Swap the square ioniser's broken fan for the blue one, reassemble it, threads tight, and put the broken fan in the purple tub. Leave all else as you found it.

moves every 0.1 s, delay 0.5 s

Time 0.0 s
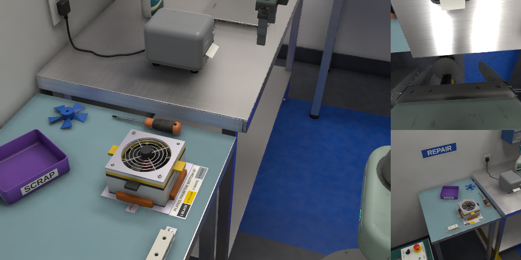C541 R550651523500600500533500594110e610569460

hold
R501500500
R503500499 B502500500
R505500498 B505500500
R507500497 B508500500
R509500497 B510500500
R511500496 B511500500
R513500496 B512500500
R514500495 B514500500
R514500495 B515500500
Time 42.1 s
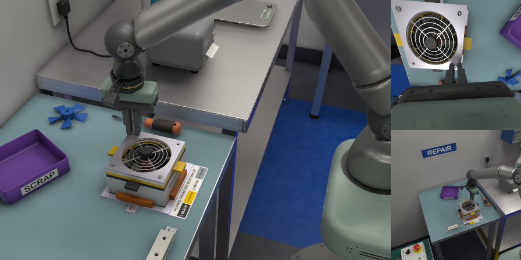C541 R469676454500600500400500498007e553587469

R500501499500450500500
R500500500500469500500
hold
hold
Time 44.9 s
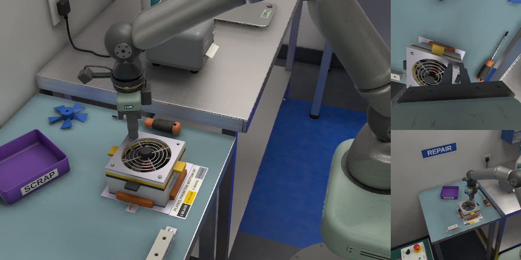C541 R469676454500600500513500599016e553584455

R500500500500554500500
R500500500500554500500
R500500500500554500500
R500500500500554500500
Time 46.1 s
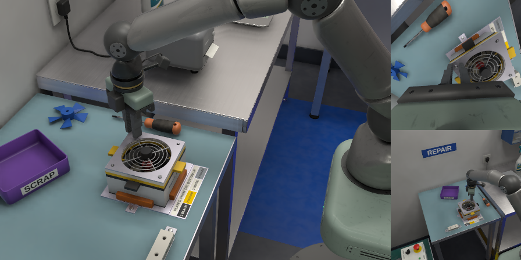C541 R469676454500600500558500418016e552585440

R500500500500446501500
R500500500500445500500
R500500500500445500500
R500500500500446500500
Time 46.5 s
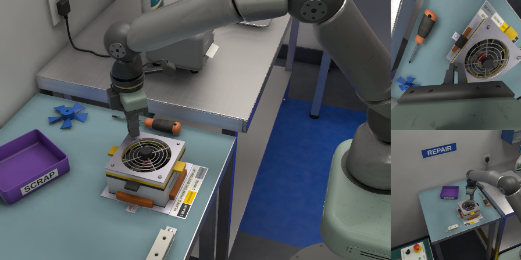C541 R469676454500600500545500411007e552586439

R500500500500446500500
R500500500500445500500
R500500500500445500500
R500500500500446500500
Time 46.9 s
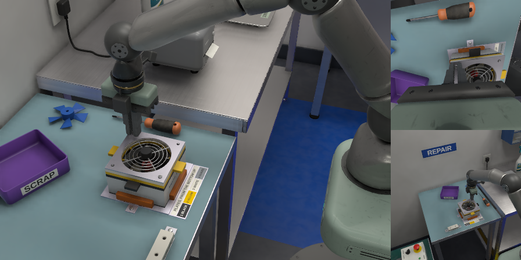C541 R469676454500600500598500483007e553584446

R500500500500446500500
R500500500500446499500
R500500500500446499500e499502516
R500500500500445500500
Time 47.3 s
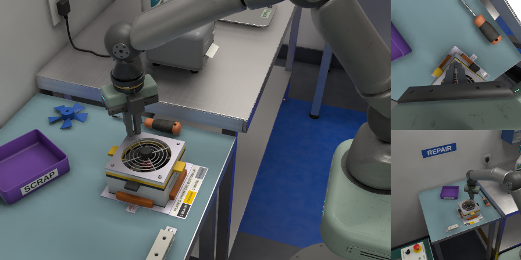C541 R469676454500600500579500561007e553584451

R500500500500445500500
R500500500500445500500
R500500500500446500500
R500500500500446500500
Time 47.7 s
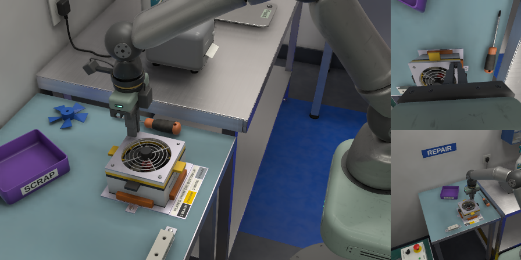C541 R469676454500600500519500598007e553584456

R500500499500446500500
R500500499500445500500
R500500500500445500500
R500500500500446500500
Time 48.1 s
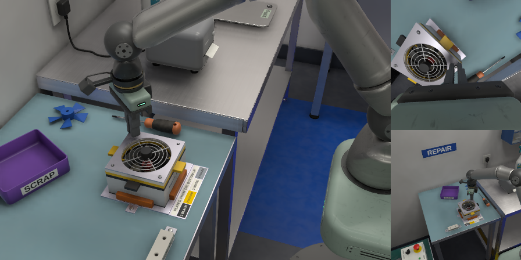C541 R469676454500600500431500573007e553585463

R500500500500446500500
R500500499500446499500
R500500499500446499500
R500500500500445500500
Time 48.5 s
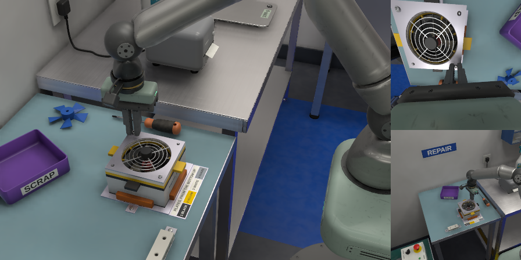C541 R469676454500600500400500509007e553586468

R500500500499449500500
R500500500499469500500
R500500500500490500500
R500500500500498500500
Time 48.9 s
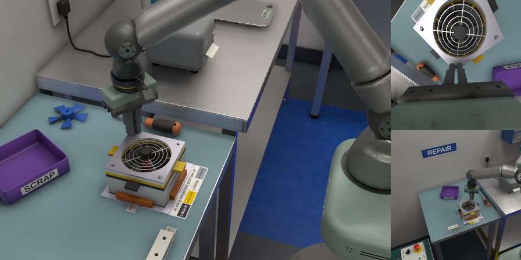C541 R469676454500600500427500432007e553589474

hold
hold
R500500500500524500510
R500500500500547500509
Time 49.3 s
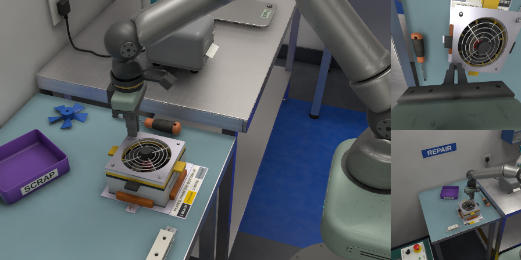C541 R469676454500600500487500401007e552591480

R500500499500554500500
R500500500500554500500
R500499500500554500500
R500500500500554500500
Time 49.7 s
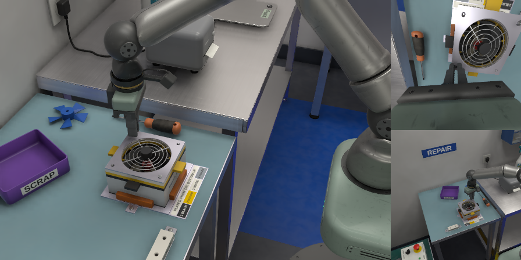C541 R469676454500600500488500401007e552591480

R500500500500554500500
R500500500500554500500
R500500500500554500500
R500500500500554500500
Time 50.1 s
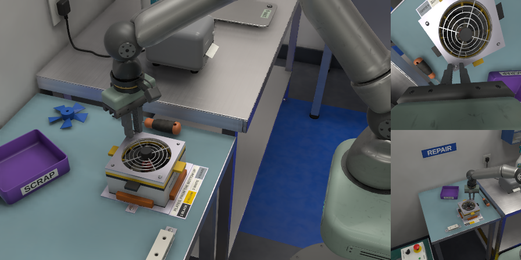C541 R469676454500600500416500445016e553588472

R500500500500554500500
R500500500500554499500
R500500500500555499500
R500500500500555500500
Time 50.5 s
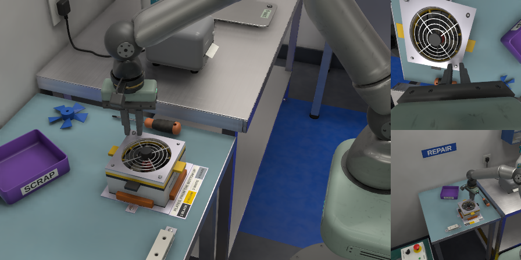C541 R469676454500600500401500514016e553586467

R500500500500554500500e501499491
R500500500500554500500
R500500500500555500500
R500500499500554500500
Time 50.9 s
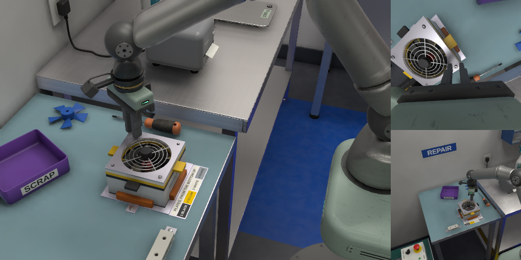C541 R469676454500600500444500583016e553585461

R500500500500554500500
R500500500500555500500
R500500500500554500500
R500500500500554500500
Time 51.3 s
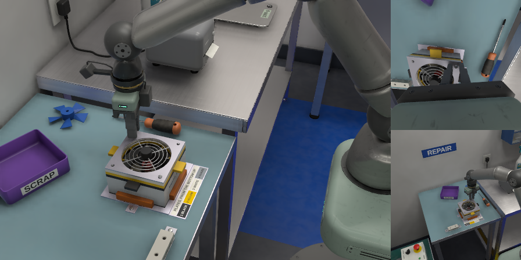C541 R469676454500600500534500594016e554584455

R500500500500554500500
R500500500500554500500
R500500500500554500500
R500500500500554500500
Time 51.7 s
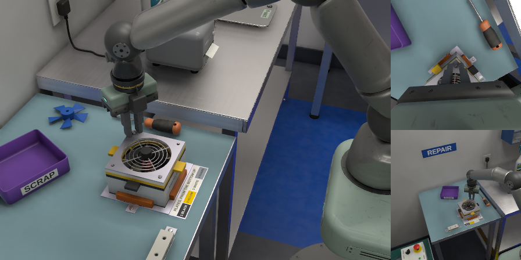C541 R469676454500600500588500548016e553584450

R500500500500555500500
R500500500500551500500
R500500500500532500500
R500500500500508500484
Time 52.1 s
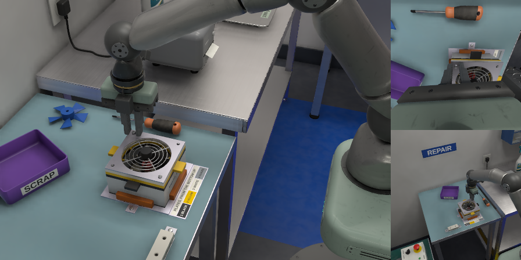C541 R469676454500600500595500468016e553584445

R500500500500480500500
R500500500500457500500
R500500500500447500500
R500500500500445500500
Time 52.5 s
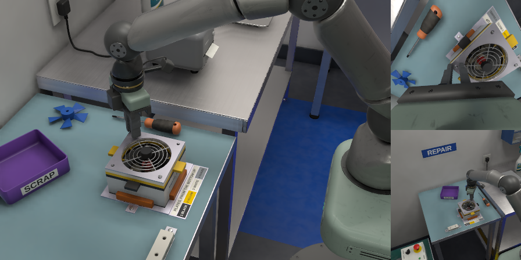C541 R469676454500600500536500407016e552586439

R500500500500445500500
R500500500500445500500
R500500500500446500500
R500500500500446500500
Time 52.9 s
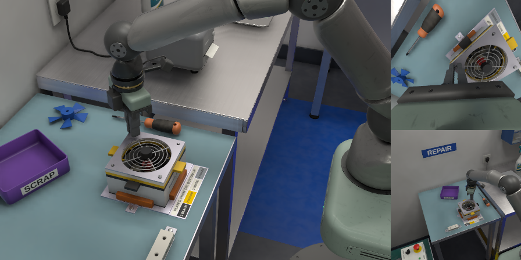C541 R469676454500600500561500421007e553585441

R500500500500445500500
R500500500500445500500
R500500500500446500500
R500500500500446500500
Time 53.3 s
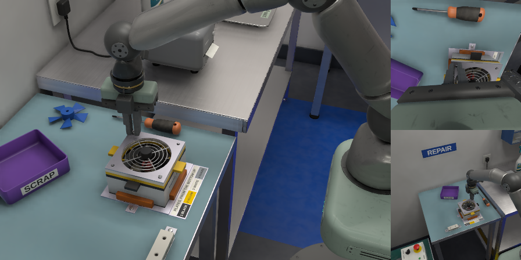C541 R469676454500600500600500503007e553584448

R500500500500446500500
R500500500500445500500
R500500500500445500500
R500500500500446500500
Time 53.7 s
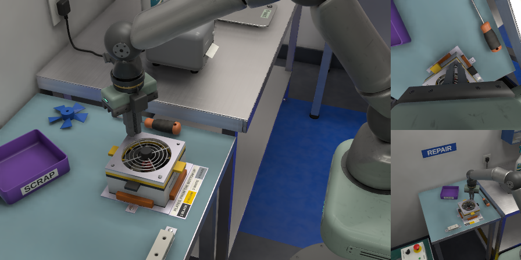C541 R469676454500600500572500569007e553584452

R500500500500446500500
R500500500500445500500
R500500500500446500500
R500500499500446500500e499504517
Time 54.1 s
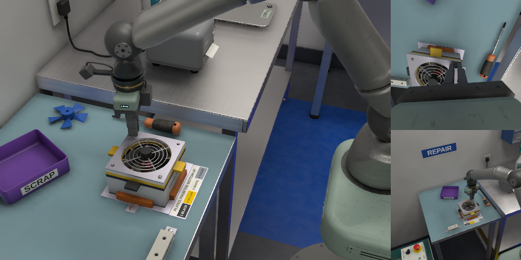C541 R469676454500600500487500599007e554584459

R500500499500446500500
R500500500500445500500
R500500500500445500500
R500500500500446500500
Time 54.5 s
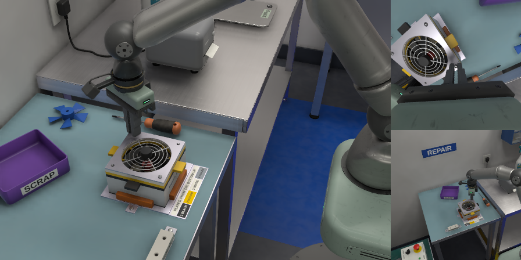C541 R469676454500600500424500565007e554585463

R500500500500446500500
R500500500500446500500
R500501500500445500500
R500500500500449500500
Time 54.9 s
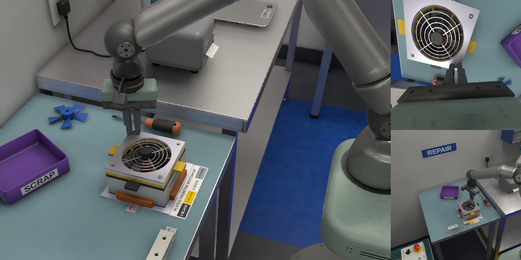C541 R469676454500600500401500488007e553587470

R500499500500469500500
R500498500
hold
R500499500500500500500
